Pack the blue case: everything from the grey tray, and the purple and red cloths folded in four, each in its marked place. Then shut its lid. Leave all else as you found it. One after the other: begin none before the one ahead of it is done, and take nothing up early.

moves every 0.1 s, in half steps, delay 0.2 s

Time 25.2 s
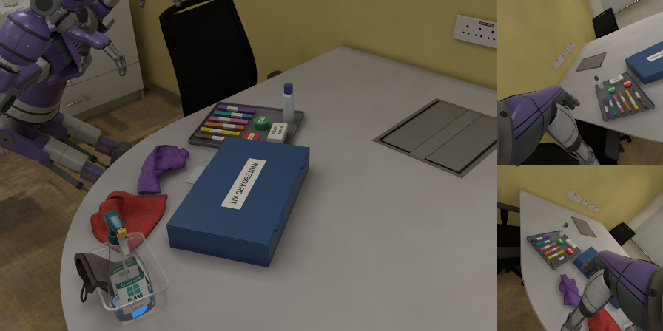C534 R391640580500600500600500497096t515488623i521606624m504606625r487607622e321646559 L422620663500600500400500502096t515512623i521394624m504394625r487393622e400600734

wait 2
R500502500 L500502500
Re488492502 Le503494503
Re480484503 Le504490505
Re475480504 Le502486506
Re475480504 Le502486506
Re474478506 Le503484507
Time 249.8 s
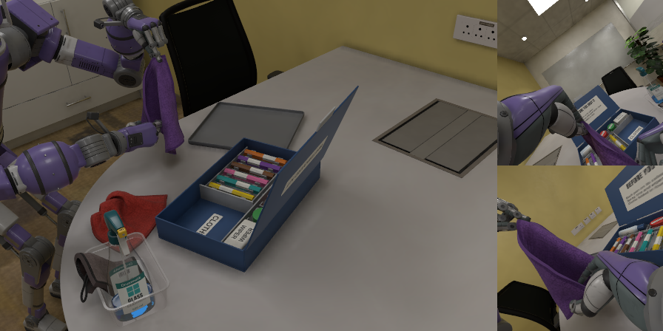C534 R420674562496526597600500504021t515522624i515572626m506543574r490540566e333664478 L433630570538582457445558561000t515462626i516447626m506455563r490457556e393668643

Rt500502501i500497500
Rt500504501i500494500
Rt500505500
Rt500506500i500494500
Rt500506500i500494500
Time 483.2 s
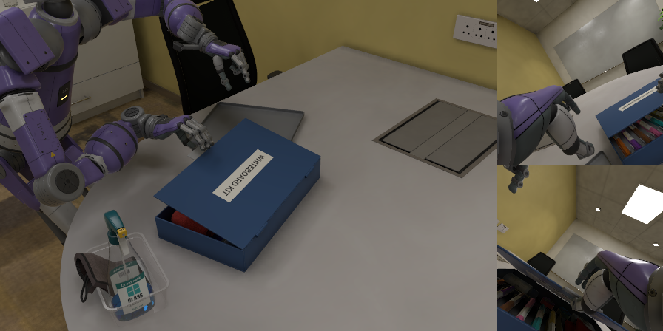C534 R462678532571557458549418471026t515526624i521567626m504567625r488568622e379676493 L484657588534586462427550547042t515492624i515414626m506456575r490460566e421625687

R494530502497500497500
R497516503
hold
hold
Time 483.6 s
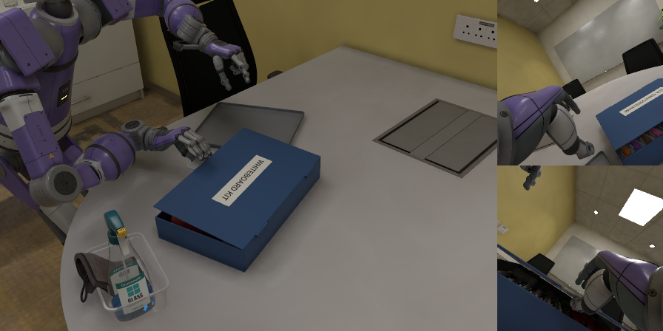C534 R461686533573554457546416473026t515526624i521567626m504567625r488568622e376678495 L484657588534586462427550547042t515492624i515414626m506456575r490460566e421625687

hold
R500500500
R500502500
R500506500
R498508501
R498508501
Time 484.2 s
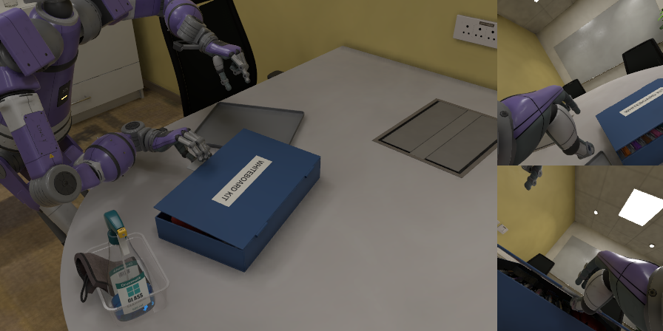C534 R461686533573554457546416473026t515526624i521567626m504567625r488568622e376678495 L484657587534586462427550547042t515492624i515414626m506456575r490460566e421625687

R498508501
R497508503499500498500
R497508503
R498510501
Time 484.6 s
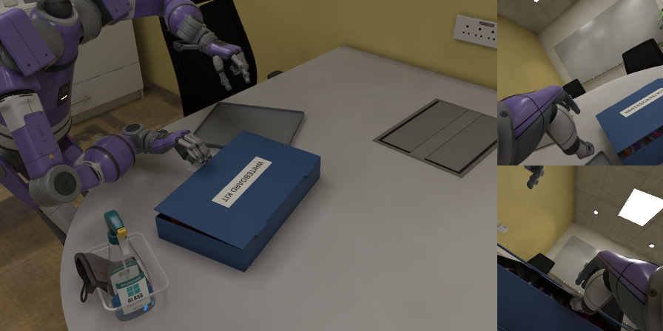C534 R461688533573554457546416473026t515526624i521567626m504567625r488568622e375678495 L484657587534586462427550547042t515492624i515414626m506456575r490460566e421625687

R498510501
R498510501
R498508501
R497510500r500499500
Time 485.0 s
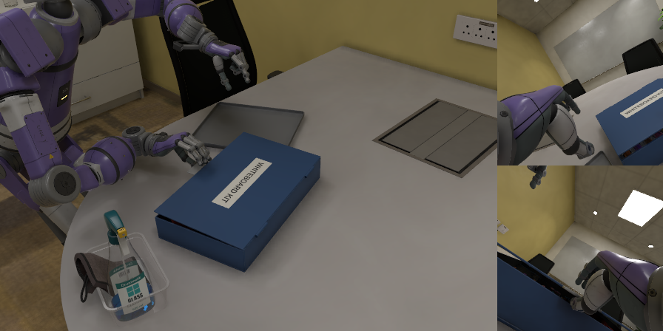C534 R460690534573553457545415473026t515527624i521567626m504567625r488568622e375679496 L484657587534586462427550547042t515492624i515414626m506456575r490460566e421625687

R499510498
R500510500499500498500
R500508500t500499500
R498508501t499500500m500499500
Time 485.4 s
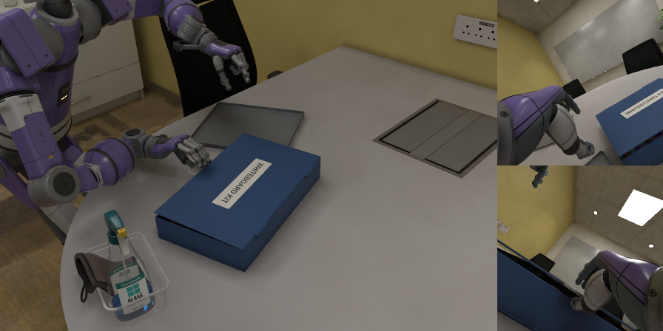C534 R460692533573553457546415473025t515527624i521567626m504567625r488567622e374679496 L484657588534586462427550547042t515492624i515414626m506456575r490460566e421625687

R500508500t499500500
R500510500t500501500i500499500
R500510500
R500508500501500502500m500499500r500499500
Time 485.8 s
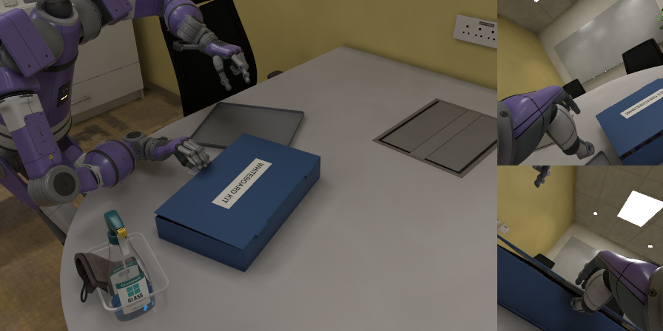C534 R460694534573552456545415474025t514527624i521567626m504567625r488567622e374679497 L484657588534586462427550547042t515492624i515414626m506456575r490460566e421625687

R500508500
R500510500501500502500t500501500i500498500r500499500
R500512500501500502500m500498500
R502514499t500502499i500496499m500498499r500496500
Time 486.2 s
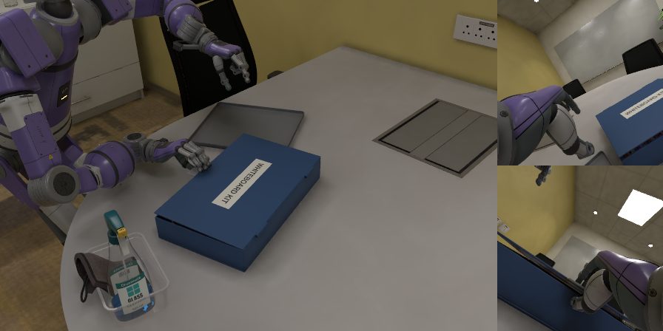C534 R460695534573553457545415473025t515528624i521567626m504567625r488567622e373680497 L484657588534586462427550547042t515492624i515414626m506456575r490460566e421625687

R502516499501500504500t500501500i500497499m500497500r500499500
R502518499m500496499e504498499
R502520499i500496499m500495500
R503512497
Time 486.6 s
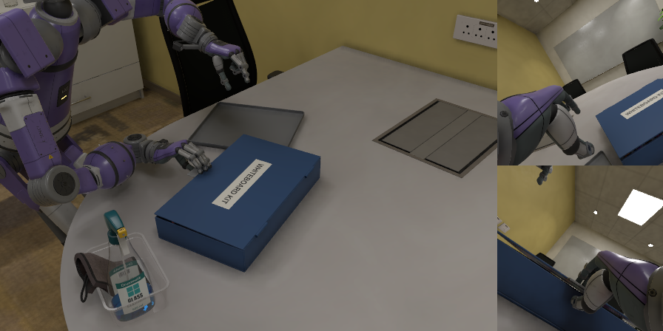C534 R460696534573553457546415473024t515529624i521568626m504568626r488566622e373680498 L484657588534586462427550547042t515492624i515414626m506456575r490460566e421625687

R502516499
R502518499i500496499m500495499
R502518499m500494498
R502518496i500494499m500492498
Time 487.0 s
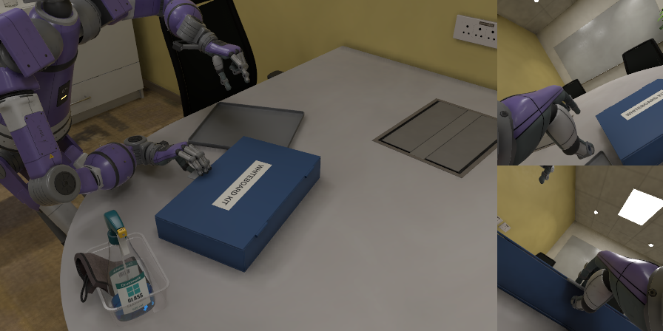C534 R460698534573553457545415473024t515529624i521567626m504569626r488566622e374680498 L484657588534586462427550547042t515492624i515414626m506456575r490460566e421625687

Ri500493499m500491498
R502502499500500500500m500490498r500498500
R502500499503500503500i500492499m500489497
Ri500492499
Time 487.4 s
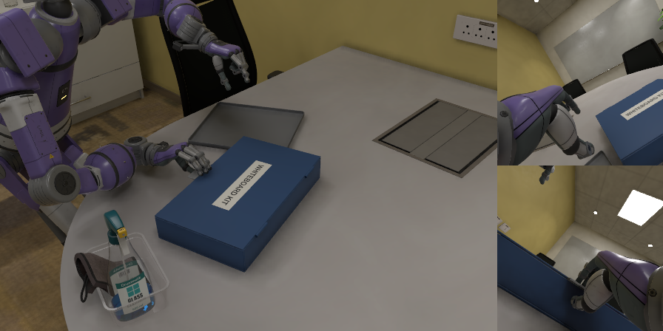C534 R459698534573552456545415473025t515529624i521568626m504569626r488567622e374680498 L484657588534586462427550547042t515492624i515414626m506456575r490460566e421625687

Rm501491497
hold
Rr500501500
R500508500t500499500i499495498
R497508500501500504500t500498500i499497498m500493497r500502500
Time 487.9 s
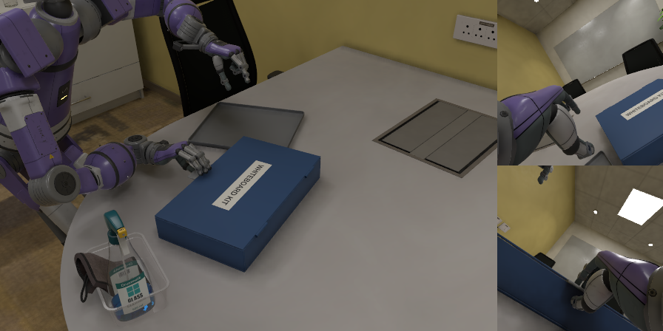C534 R460697534573553457545415472021t515529624i521564626m504565626r488565622e374680498 L484657587534586462427550547042t515492624i515414626m506456575r490460566e421625687

R497506500t500499500i499496498r500501500
R494504502501500504500t500496500i500500499m500497497r500504500
R491500505501500504500t500499500i500498499m500495497r500501500
R485498507501500504500t500495500i500505500m500501498r500505500
R480498511503500503500t500499500i500502500m500499499r500501500
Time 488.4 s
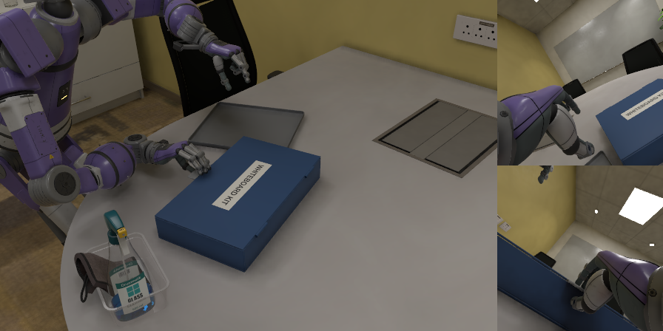C534 R459697534572554457547416472023t515527624i521565625m504565625r488567622e373680498 L484657588534586462427550547042t515492624i515414626m506456575r490460566e421625687

R476496514503500503500t500494500i500508500m500506500r500506500
R473496517t500499500i500502501m500504502r500500499
R474494516501500502500t500494500i500507501m500510502r500505500
R476490514503500503500t500499500i500501500m500504501r500500499
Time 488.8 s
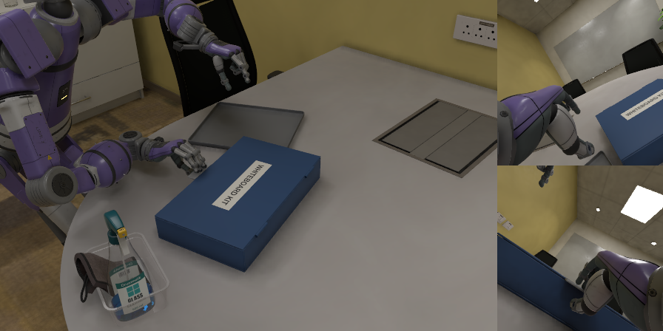C534 R455697536571557458549418471028t515524624i521568625m504566623r488571622e371681498 L484657587534586462427550547042t515492624i515414626m506456575r490460566e421625687

R480484513504498505500t500494500i500506500m500508500r500506500
R483484511502498506500t501500500i500501500m500501500r500501500
R486482508502498506500t501495500i500506500m500505500r500506500e501496494
R488480507504498505500t500499500i500501500m500500501r500501500e502496493
